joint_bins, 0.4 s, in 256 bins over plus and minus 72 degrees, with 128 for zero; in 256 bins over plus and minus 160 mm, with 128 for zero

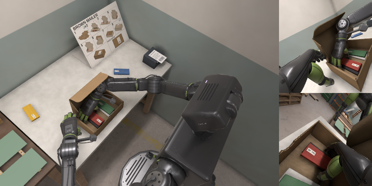R joints 54 8 -59 57 77 -62 -57, 537 37 817, 6 1 -100, 3 100 2, 79, tips 15 -1 124, 22 93 126, 4 93 125, -13 93 122, -28 94 107. L joints 50 58 -66 108 63 -25 18, 512 149 931, 20 -37 -91, -78 50 -38, 76, tips 15 -1 125, 20 -91 126, 4 -93 125, -13 -94 121, -27 -93 108. Torso joints 451. Base. Camera 120 381 1883, 22 -52 -83, -83 -55 13

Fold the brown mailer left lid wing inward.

128 128 128 128 128 128 128 169 128 129 128 127 128 127 128 128 128 128 128 128 128 128 128 110 117 144 133 85 124 149 206 128 128 128 130 128 128 128 128 128 128 128 128 128 128 128 129 128 128 128
